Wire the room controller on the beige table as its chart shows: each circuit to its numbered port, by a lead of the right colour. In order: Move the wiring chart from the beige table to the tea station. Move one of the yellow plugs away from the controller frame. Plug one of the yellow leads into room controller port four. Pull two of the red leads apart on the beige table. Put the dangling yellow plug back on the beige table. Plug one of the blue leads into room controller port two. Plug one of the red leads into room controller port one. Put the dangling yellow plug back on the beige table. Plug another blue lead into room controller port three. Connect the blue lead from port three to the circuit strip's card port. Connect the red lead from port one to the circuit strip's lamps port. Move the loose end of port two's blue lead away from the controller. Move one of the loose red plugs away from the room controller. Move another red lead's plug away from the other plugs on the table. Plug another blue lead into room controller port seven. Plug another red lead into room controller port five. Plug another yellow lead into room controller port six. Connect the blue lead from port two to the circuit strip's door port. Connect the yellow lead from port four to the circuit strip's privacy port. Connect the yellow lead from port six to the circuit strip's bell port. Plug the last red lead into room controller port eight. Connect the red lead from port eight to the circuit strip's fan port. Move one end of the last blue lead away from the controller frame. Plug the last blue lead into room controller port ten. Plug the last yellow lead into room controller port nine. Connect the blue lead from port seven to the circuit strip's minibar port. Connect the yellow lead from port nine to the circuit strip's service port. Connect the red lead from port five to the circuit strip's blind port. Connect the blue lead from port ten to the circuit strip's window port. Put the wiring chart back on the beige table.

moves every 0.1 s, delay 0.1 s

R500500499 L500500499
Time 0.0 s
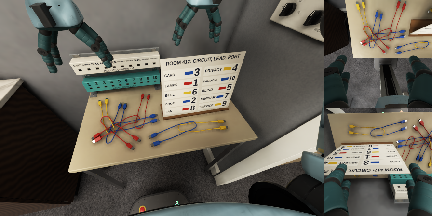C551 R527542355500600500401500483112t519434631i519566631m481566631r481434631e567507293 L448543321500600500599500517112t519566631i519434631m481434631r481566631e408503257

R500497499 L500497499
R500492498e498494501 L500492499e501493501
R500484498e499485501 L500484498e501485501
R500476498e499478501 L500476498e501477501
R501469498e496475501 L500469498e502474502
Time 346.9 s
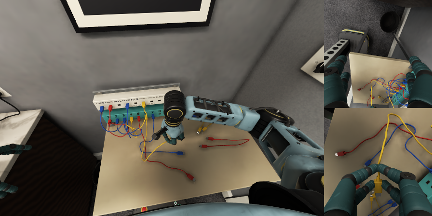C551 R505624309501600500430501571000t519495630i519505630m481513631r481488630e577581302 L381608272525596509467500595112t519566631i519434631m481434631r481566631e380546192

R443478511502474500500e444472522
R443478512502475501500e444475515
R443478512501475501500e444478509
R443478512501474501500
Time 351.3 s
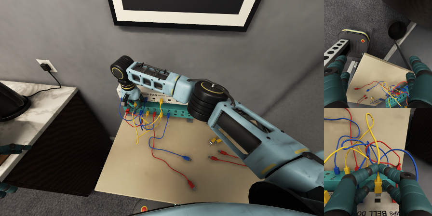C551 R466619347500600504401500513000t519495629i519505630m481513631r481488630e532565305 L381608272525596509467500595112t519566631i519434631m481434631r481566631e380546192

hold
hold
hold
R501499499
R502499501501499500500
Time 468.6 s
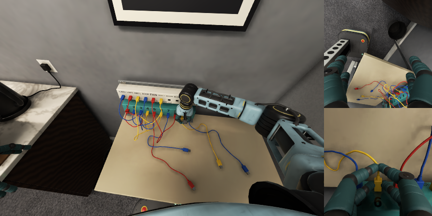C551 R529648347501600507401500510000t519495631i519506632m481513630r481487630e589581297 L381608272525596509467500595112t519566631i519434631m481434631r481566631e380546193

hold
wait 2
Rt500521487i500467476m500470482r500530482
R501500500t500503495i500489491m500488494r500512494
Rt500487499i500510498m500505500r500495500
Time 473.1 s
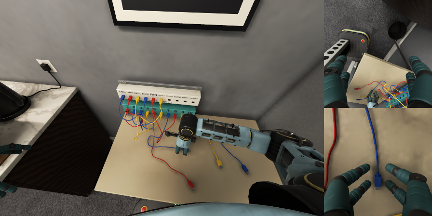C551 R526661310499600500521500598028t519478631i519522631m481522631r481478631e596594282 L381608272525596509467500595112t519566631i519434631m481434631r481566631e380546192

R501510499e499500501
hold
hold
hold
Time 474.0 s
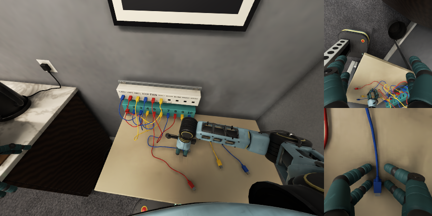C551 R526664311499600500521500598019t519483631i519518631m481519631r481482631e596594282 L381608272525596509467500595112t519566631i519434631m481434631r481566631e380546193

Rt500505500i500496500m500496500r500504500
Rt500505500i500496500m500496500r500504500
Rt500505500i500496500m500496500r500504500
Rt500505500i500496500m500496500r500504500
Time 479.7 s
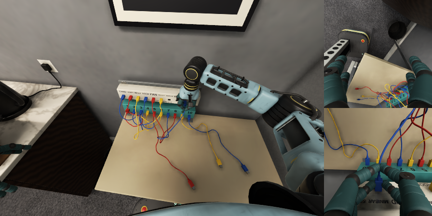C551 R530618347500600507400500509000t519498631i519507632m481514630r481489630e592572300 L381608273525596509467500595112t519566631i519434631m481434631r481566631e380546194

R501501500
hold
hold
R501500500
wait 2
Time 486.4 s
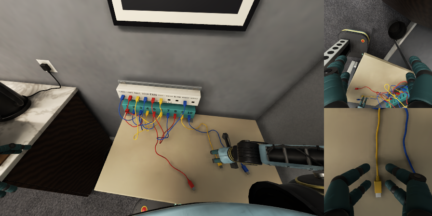C551 R572659299496596528599500514028t519478631i519522631m481522631r481478631e624555257 L381608272525596509467500595112t519566631i519434631m481434631r481566631e379546193

R501500499495500500500
R501501500490499499500
R501501500484499498500
R501501500481499497500
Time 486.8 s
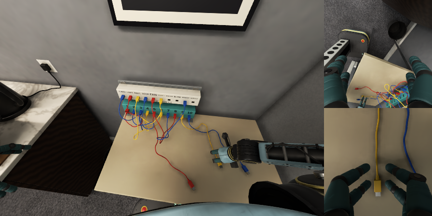C551 R572660299497598522599500514028t519478631i519522631m481522631r481478631e624557258 L381608272525596509467500595112t519566631i519434631m481434631r481566631e379546193

R500504500483499498500
R500507500487499499500
R500510499492500499500
R500511499
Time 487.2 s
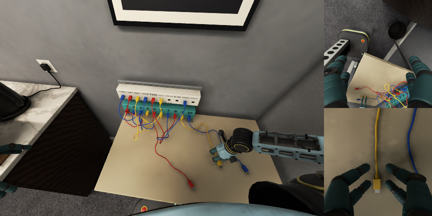C551 R572661299499600503599501515028t519478631i519522631m481522631r481478631e623562261 L381608272525596509467500595112t519566631i519434631m481434631r481566631e379546193

R500508499
hold
hold
hold
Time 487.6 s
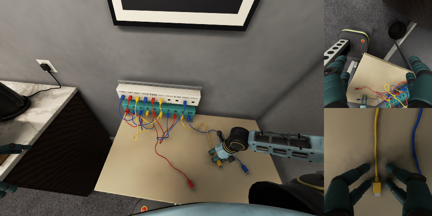C551 R572664299500600501599500515028t519478631i519522631m481522631r481478631e622564262 L381608272525596509467500595112t519566631i519434631m481434631r481566631e379546193

Rm500499500
Rt500505500i500495500m500495500r500504500
R500501499
Rt500505500i500495500m500495500r500504500
Rt500506500i500495500m500495500r500504500
Ri500495500m500495500r500504500
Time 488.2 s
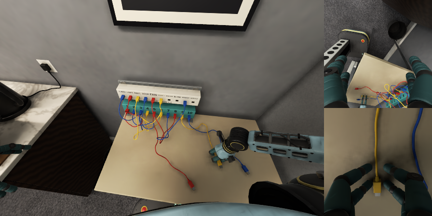C551 R572664299500600501599500515018t519483631i519517631m481518631r481482631e622564262 L381608272525596509467500595112t519566631i519434631m481434631r481566631e379546193

Rt500506500i500495500m500495500r500504500
Rt500506500i500495500m500495500r500504500
Rt500506500i500495500m500497500r500499500
Rt500506500i500495500m500499500r500499500
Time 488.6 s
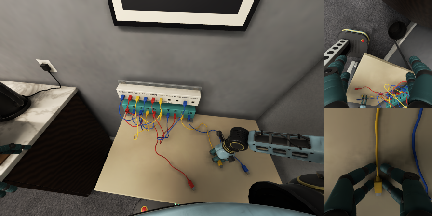C551 R572664299500600501599500515005t519490631i519511631m481515632r481485631e622564262 L381608272525596509467500595112t519566631i519434631m481434631r481566631e379546193

R500502499t500506500i500495500
Rt500506500i500494500
Rt500506499i500493499
Ri500492499
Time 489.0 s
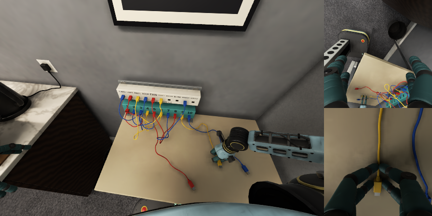C551 R572664299500600501599500515000t519494633i519509633m481515632r481484631e622564262 L381608273525596509467500595112t519566631i519434631m481434631r481566631e380546193

Rt500509496i500488495m500490497r500509497
Rt500519489i500473484m500475488r500524489
R501502499t500528481i500461471m500463476r500536477
R501500499t500530479i500459467m500461472r500539474
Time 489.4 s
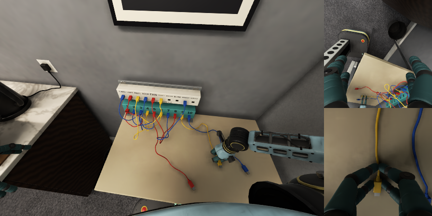C551 R572664299500600501599500515000t519496632i519507632m481512631r481486631e622564262 L381608272525596509467500595112t519566631i519434631m481434631r481566631e380546193

R501495500r500538474
R500487500
R500471500500498500500
R498458501500496500500
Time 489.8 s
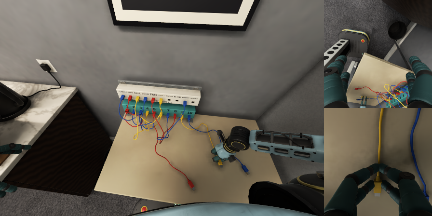C551 R572660299500600501599500515000t519497631i519507632m481512631r481487630e623561261 L381608272525596509467500595112t519566631i519434631m481434631r481566631e379546193

R492454505500486500500
R486459509499476500500
R480467513499466500500
R477472515499461500500
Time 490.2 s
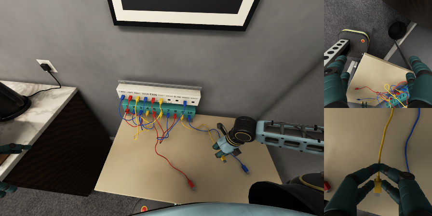C551 R568645302500600501592500538000t519497631i519507632m481512631r481487630e623557260 L381608273525596509467500595112t519566631i519434631m481434631r481566631e379546193

R476474515499458500500
R477474515499457500500
R477474514499457500500
R477475513500457499500e491514520
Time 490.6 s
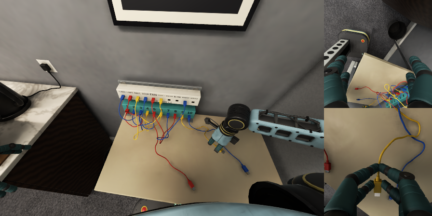C551 R560636307500600499562501578000t519497631i519507632m481512631r481487630e621563265 L381608272525596509467500595112t519566631i519434631m481434631r481566631e379546193

R478475512500457499500
R479475512500457499500
R480475512500457499500
R481475511500457500500
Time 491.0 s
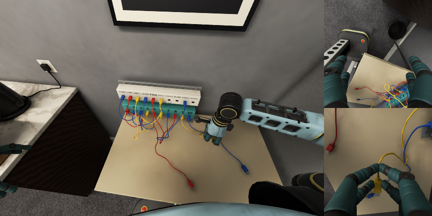C551 R553628311502600500515500599000t519498631i519507632m481512631r481487630e617567273 L381608272525596509467500595112t519566631i519434631m481434631r481566631e380546193

R482475511500457500500
R482475511500457500500
R483475512500457499500
R484476512500457499500
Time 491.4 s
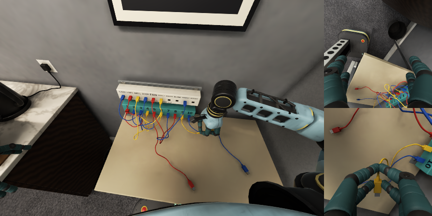C551 R546619315502600501464500593000t519498631i519507632m481512631r481487630e613570280 L381608272525596509467500595112t519566631i519434631m481434631r481566631e380546193

R485478513500457499500
R486480513501457499500
R487482513501457500500
R488484514501457500500
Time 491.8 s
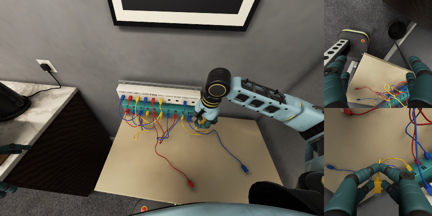C551 R541612320503600502423501563000t519498631i519507632m481512631r481487630e608570286 L381608272525596509467500595112t519566631i519434631m481434631r481566631e380546192

R489487515501458500500t500524484i500464472m500464476r500535478
R490490518501461500500t500519488i500471480m500472483r500528485
R494498523501470500500t500512493i500480488m500480490r500519491e489497512
R498508528501480500500t500506496i500490494m500489495r500510496
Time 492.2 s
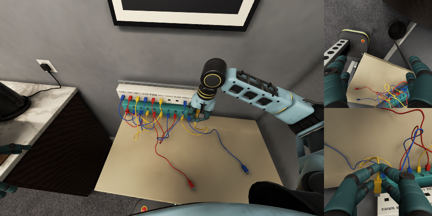C551 R537608327501600503402500522000t519497631i519507632m481512631r481486631e603570291 L381608272525596509467500595112t519566631i519434631m481434631r481566631e380546192

R502518529501490500500t500501499i500496497m500495498r500504499
R503524525
R504524518501499500500i500496498
R503520511
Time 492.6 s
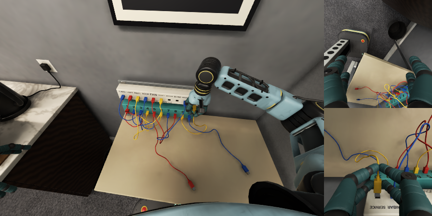C551 R538615336501600503401501513000t519496631i519508631m481513631r481485631e601571292 L381607272525596509467500595112t519566631i519434631m481434631r481566631e380546192

R502512505t500502499
R501506501
Ri500496498
hold
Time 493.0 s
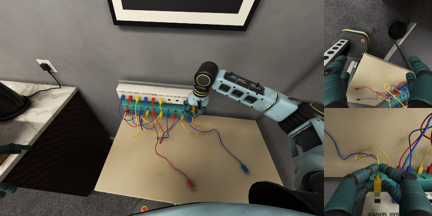C551 R538618337501600504401501513000t519496631i519508631m481513631r481485631e600572292 L381607272525596509467500595112t519566631i519434631m481434631r481566631e380546192

hold
Rt500502499
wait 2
R502499502499498500500t500501499
R503498506498496501500
R504497509497496501500
R503498509498497501500
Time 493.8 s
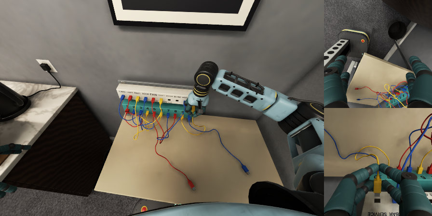C551 R538618339501600503401500510000t519495630i519508631m481513631r481485631e600572293 L381608272525596509467500595112t519566631i519434631m481434631r481566631e380546192

R502499508
R502499506
R502499506
R502499505
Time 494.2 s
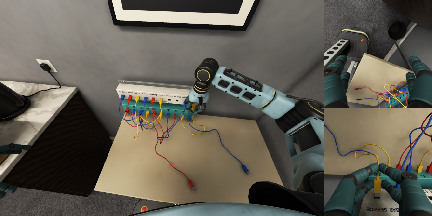C551 R539618342500600501400500508000t519495630i519508631m481513631r481485631e599572294 L381608272525596509467500595112t519566631i519434631m481434631r481566631e380546192

hold
R501500502
hold
hold
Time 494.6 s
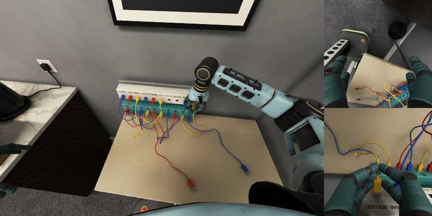C551 R539618343500600501400500508000t519495630i519508631m481513631r481485631e598572295 L381607272525596509467500595112t519566631i519434631m481434631r481566631e380546193

hold
Rt500503499i500495498m500499500r500501500
Rm500485493r500515494
Rt500504499i500494498
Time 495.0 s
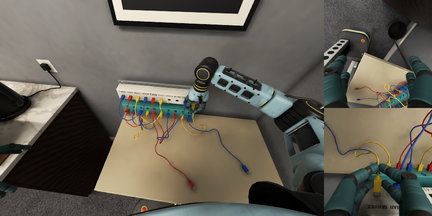C551 R539618343500600501400500508000t519495630i519508631m481513631r481485631e598572295 L381608272525596509467500595112t519566631i519434631m481434631r481566631e380546192

Rm500485494
Rt500505499i500493498m500486494
hold
hold
Rt500504498i500494497
Rt500503498i500495497
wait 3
R501499503
R502499507
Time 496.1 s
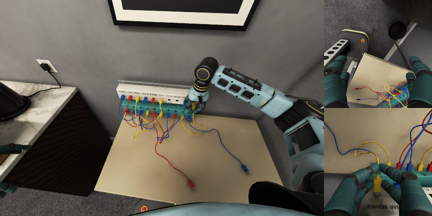C551 R539618343500600501400500508000t519496630i519509631m481512631r481485631e598572295 L381608272525596509467500595112t519566631i519434631m481434631r481566631e380546192

R502499510
R503500511
R502501510
R502500507
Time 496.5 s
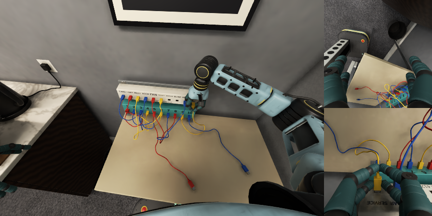C551 R540618346500600501400500508000t519496630i519509631m481512631r481485631e597572296 L381608272525596509467500595112t519566631i519434631m481434631r481566631e380546193

R501500502
R501500499
R501500498
hold
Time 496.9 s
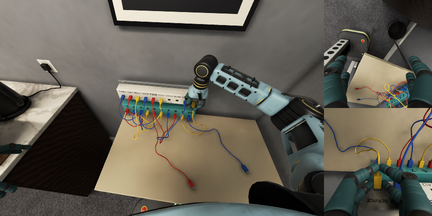C551 R540618347500600501400500508000t519496630i519509631m481512631r481485631e597572296 L381608273525596509467500595112t519566631i519434631m481434631r481566631e380546193

hold
hold
Rt499490500i500506500m500502500r500501500
Rt499478500i500513500m500511500r500492500
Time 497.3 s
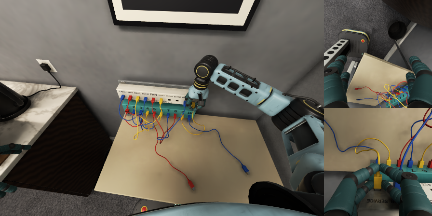C551 R540618346500600501400500508000t519495630i519509631m481513631r481485631e597572295 L381608272525596509467500595112t519566631i519434631m481434631r481566631e380546192

Rt499476500m500512500r500491500
Rt500489500m500509500
Rt500500501m500502500r500498500
Rt500504501
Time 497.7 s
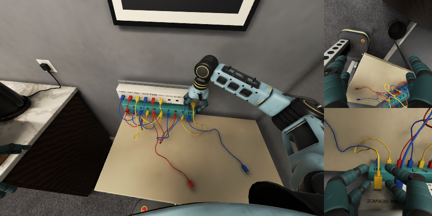C551 R540618346500600501400500508030t518475631i519521631m481522631r481477631e597572295 L381607272525596509467500595112t519566631i519434631m481434631r481566631e380546192

hold
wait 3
R501500498
hold
Rm500500501
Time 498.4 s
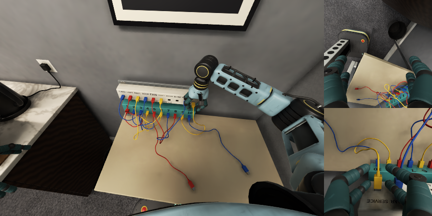C551 R540618346500600501400500508028t518478631i519522631m481522631r481478631e597572295 L381607272525596509467500595112t519566631i519434631m481434631r481566631e380546192

R500500496501502500500
R499501494502503500500
R499501492503504500500
R499501492m500501500
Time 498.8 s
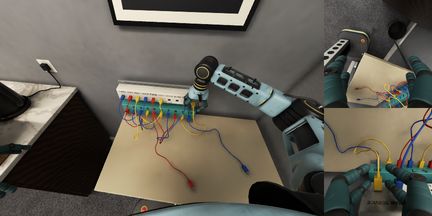C551 R539618345500600503401500511028t518478631i519522631m481521631r481478631e598572294 L381608272525596509467500595112t519566631i519434631m481434631r481566631e380546192

R500500494502502500500
hold
R500500498500501500500
hold
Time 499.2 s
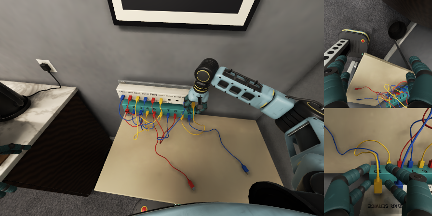C551 R539618343500600505401500513028t518478631i519522631m481521631r481478631e599572294 L381607272525596509467500595112t519566631i519434631m481434631r481566631e380546192

hold
R501497499498500500500t500506500i500496500m500495500r500505500
R501496499497500500500
R501496500497500500500t500506500i500496501m500495500r500505500
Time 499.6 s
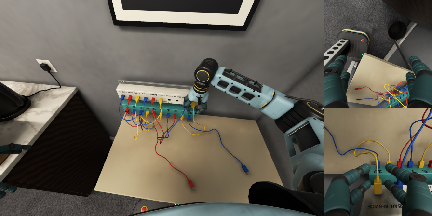C551 R539618343500600503401500513023t518481632i519520631m481519631r481480631e598572294 L381607272525596509467500595112t519566631i519434631m481434631r481566631e380546192

Rt500506500i500496501m500495500r500505500
Rt500506500i500495500m500495500r500505500
Rt500506500i500494500m500495500r500505500
Rt500506500i500494500m500499500r500501500
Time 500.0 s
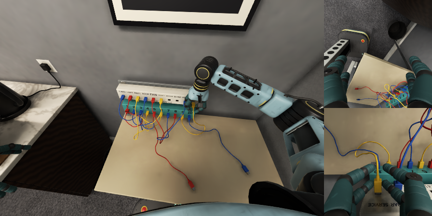C551 R539617343500600501401500513011t518488632i519515631m481514632r481485632e598572295 L381608272525596509467500595112t519566631i519434631m481434631r481566631e380546192

R500499499t500506499i500494499m500500499r500500499
Ri500494499r500500499
Rt500503500i500494500
hold
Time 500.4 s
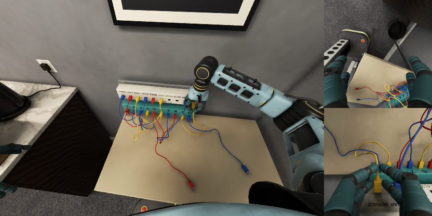C551 R539617343500600501401500513000t518494631i519509631m481515631r481484631e598572295 L381607272525596509467500595112t519566631i519434631m481434631r481566631e380546192

Rt500505500i500495500
Rt500506499i500493499
Rt500503498i500496498m500498499r500503499
Rt500510495i500484492m500487495r500514495
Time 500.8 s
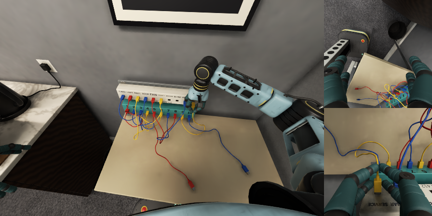C551 R539617343500600501401500513000t518496632i519508633m481515631r481484631e598572295 L381607272525596509467500595112t519566631i519434631m481434631r481566631e380546192

Rt500519489i500471482m500474487r500527487
R502500502t500527482i500461470m500463476r500538476
R502500504t500528480i500459467m500462473r500539473
R502500508
